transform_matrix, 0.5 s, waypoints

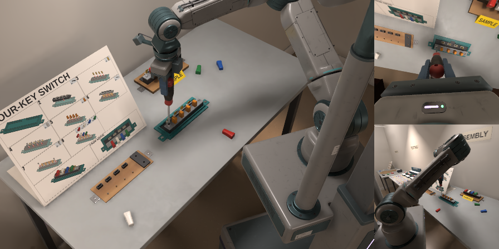R 357 396 207, 0 0 -100, 75 -66 0, 31. Base. Camera -538 646 1076, 63 -22 -75, -32 -95 1
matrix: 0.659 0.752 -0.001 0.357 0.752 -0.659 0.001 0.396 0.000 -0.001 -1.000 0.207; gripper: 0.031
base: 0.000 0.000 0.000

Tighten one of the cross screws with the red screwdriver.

matrix: 0.942 -0.336 0.000 0.357 -0.336 -0.942 0.000 0.395 0.000 0.001 -1.000 0.204; gripper: 0.022
